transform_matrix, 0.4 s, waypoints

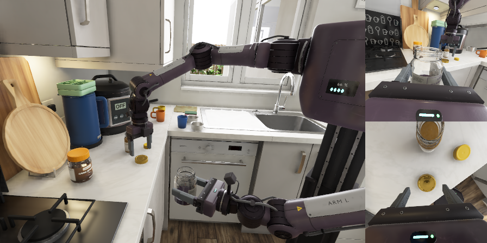R 405 -629 59, 0 0 -100, -99 -11 0, 85. L 449 -310 83, 32 -95 0, -95 -32 0, 71. Camera 801 42 477, -65 -68 -34, -73 68 4
right matrix: 0.112 -0.994 0.004 0.405 -0.994 -0.112 0.002 -0.629 -0.001 -0.004 -1.000 0.059; gripper: 0.085
left matrix: 0.000 -0.947 0.321 0.449 0.002 -0.321 -0.947 -0.310 1.000 0.001 0.002 0.083; gripper: 0.071

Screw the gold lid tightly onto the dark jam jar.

right matrix: 0.112 -0.994 -0.001 0.402 -0.994 -0.112 -0.001 -0.628 0.001 0.001 -1.000 0.016; gripper: 0.045
left matrix: -0.001 -0.947 0.320 0.449 0.002 -0.320 -0.947 -0.310 1.000 0.000 0.002 0.084; gripper: 0.061
